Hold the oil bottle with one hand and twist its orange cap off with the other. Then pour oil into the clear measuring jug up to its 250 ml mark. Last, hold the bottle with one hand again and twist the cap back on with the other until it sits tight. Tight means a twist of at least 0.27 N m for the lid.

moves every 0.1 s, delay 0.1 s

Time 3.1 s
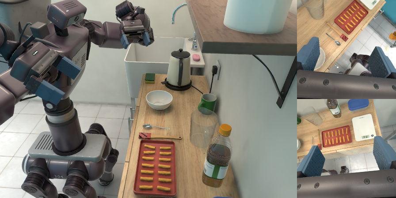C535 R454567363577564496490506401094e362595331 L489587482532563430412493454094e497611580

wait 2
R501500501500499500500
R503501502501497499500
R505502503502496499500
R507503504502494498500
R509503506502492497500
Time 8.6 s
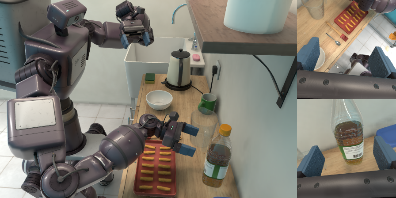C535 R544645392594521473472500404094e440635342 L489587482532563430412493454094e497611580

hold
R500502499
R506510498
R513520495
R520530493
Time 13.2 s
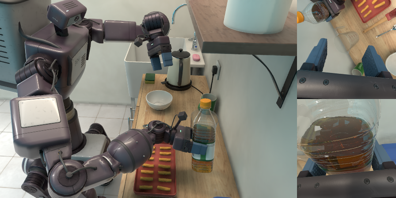C535 R551647394597510480483475405076e443633343 L517597444519582447463556574068e509593547

R484498510488496498500 L522508471511533483500e502492467
R486499510490496498500 L521508470511532484500e501492466
R489499508493497498500 L521509470510531486500
R492499505495498499500 L520510471509530487500
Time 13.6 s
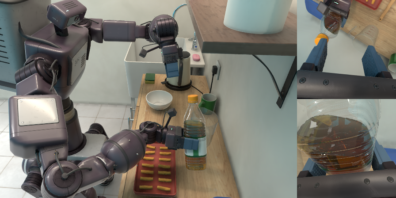C535 R545647397599506484487463408076e441632342 L525600433515586451507548587068e509591537

R495498502497499499500 L518510474508527488500
L515509478506525489500
L512506482505522491500
L509505487504518492500
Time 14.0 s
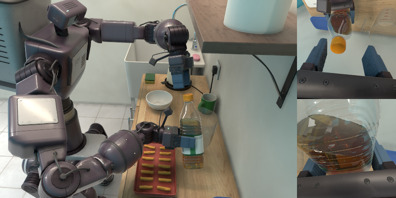C535 R543647398599504486489459410076e440632341 L533604421512589456551533580068e508588522

R500498501499500499500 L505502493502511495500
hold
hold
hold
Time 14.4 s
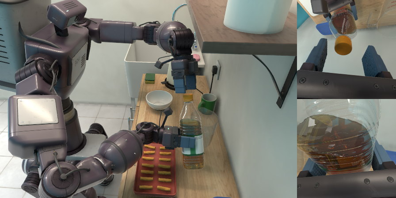C535 R543647398599504486489458410076e440632341 L535605419511590457563527573068e508587520

hold
hold
hold
L499499501
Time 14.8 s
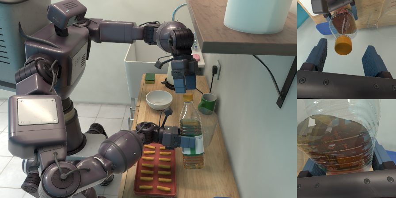C535 R543647398599504486489458410076e440632341 L535605419511590457562527573068e508587520

hold
hold
hold
L504505492
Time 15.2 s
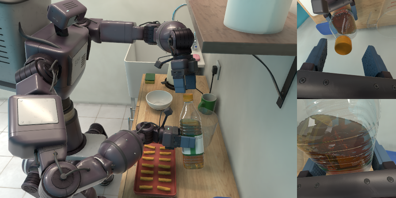C535 R543647398599504486489458410076e440632341 L535605419511590457562527573068e508587520

L507510485
L507515484
L504515489500500499500
L501510495
